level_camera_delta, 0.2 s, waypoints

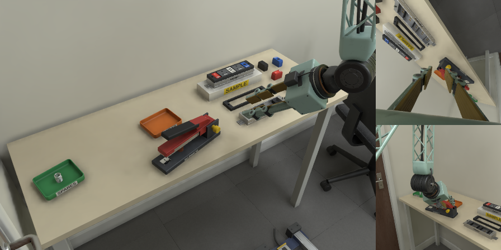R 203 673 854, -60 67 44, -29 34 -90, 45. Base. Camera 842, 0 66 75, 100 0 0

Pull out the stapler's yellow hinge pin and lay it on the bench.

R481511478488522514500 B500500500
